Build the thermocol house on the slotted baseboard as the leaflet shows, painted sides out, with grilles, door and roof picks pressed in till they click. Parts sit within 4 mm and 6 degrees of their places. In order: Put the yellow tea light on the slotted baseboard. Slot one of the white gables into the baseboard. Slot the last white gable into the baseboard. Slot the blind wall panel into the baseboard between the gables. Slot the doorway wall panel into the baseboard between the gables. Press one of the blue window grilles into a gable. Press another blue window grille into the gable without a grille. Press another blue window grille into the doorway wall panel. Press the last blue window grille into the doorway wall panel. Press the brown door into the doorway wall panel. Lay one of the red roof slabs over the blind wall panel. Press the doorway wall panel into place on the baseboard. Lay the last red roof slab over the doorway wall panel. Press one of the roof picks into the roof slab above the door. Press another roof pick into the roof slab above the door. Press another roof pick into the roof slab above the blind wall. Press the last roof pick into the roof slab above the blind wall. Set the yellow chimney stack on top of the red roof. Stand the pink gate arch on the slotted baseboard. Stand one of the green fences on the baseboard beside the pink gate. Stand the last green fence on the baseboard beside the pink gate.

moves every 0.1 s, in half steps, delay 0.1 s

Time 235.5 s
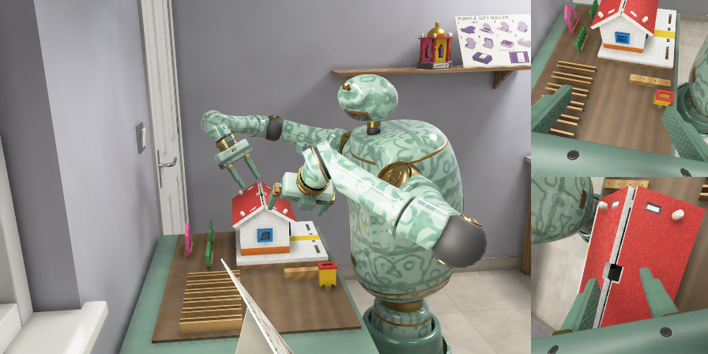C515 R486607618549585481423532445049e505574685 L514595525478569569597520512110e581584449

R557506412487460514500
R556512414488462512500
R556518415491462511500
R557524416491462511500
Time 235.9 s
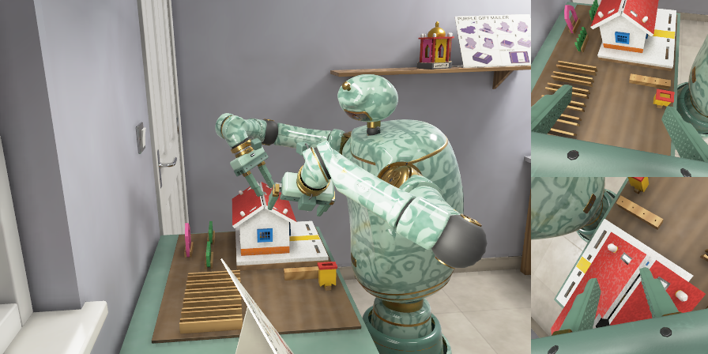C515 R500609596545589490445518419049e498576670 L514595525478569568597520512110e581584449

R557528416489464510500
R558534419490464508500
R558540421492464507500e487526417
R556544424492466507500
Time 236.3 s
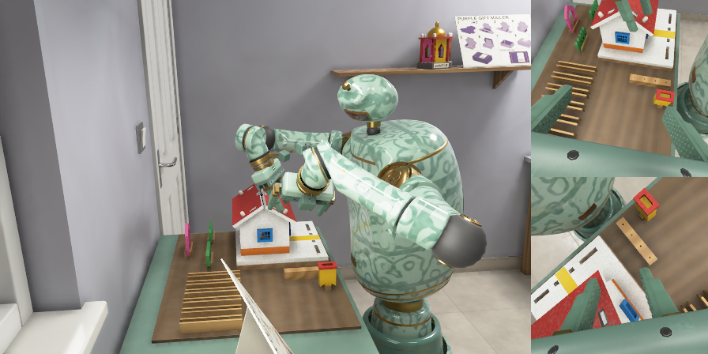C515 R513616578540591496469509405049e494580652 L514595525478569568597520512110e581584449

R558548425492466507500
R556552429493466506500
R555556431493468506500
R552562438494472504500
